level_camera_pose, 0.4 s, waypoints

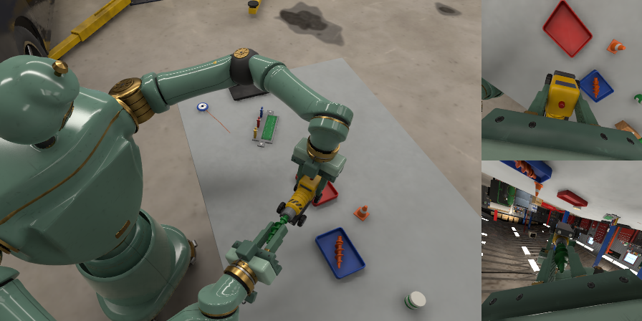R 66 659 291, 60 11 80, -72 51 47, 23. L 158 662 413, -5 100 -8, 80 -1 -60, 45. Camera 825, -2 80 60, 100 3 0
R516665323560511580428551547023 L540666353495600492580499440045

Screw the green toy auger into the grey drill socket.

R517665323559508580426466558000 L539666353494599490580499440035
